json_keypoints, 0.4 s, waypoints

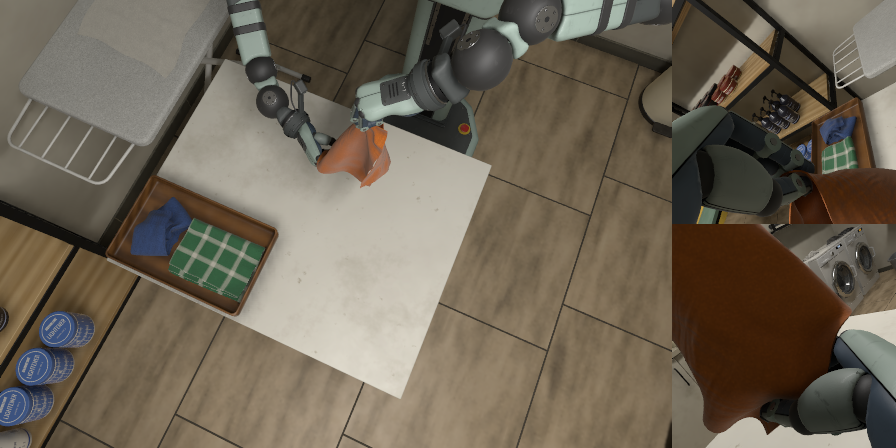R 505 -66 157, -32 93 -18, 95 32 0, 0, tips 9 35 105, 21 39 105, 1 42 105, -8 36 47. L 557 -21 428, 9 -17 -98, -47 86 -20, 0, tips 14 -34 104, 22 -40 105, 5 -40 107, -8 -36 47. Base. Camera 885 79 1065, -24 -11 -96, -41 91 -1
{"right": {"points": [542.9, -177.9, 178.1, 495.6, -69.2, 156.8, 514.6, -62.8, 156.7], "thumb": [9.5, 35.0, 104.8], "index": [20.5, 39.1, 104.6], "middle": [1.4, 41.5, 105.3], "ring": [-8.2, 35.7, 46.9]}, "left": {"points": [546.6, 0.1, 546.1, 552.6, -12.2, 426.4, 562.0, -29.5, 430.4], "thumb": [13.5, -33.6, 104.4], "index": [22.4, -40.1, 104.9], "middle": [5.2, -39.9, 106.6], "ring": [-8.3, -35.9, 46.7]}, "base": [0.0, 0.0, 0.000]}

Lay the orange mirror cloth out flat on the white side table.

{"right": {"points": [559.6, -223.3, 289.4, 523.6, -134.6, 216.2, 542.9, -129.1, 216.2], "thumb": [15.2, 57.2, 95.5], "index": [15.9, 28.8, 99.7], "middle": [4.5, 31.7, 99.8], "ring": [-8.1, 35.0, 47.6]}, "left": {"points": [529.3, 65.3, 479.6, 543.0, 37.4, 363.3, 551.4, 20.5, 370.1], "thumb": [14.9, -54.4, 95.3], "index": [16.9, -30.2, 100.3], "middle": [3.6, -28.1, 99.1], "ring": [-8.2, -35.8, 47.0]}}
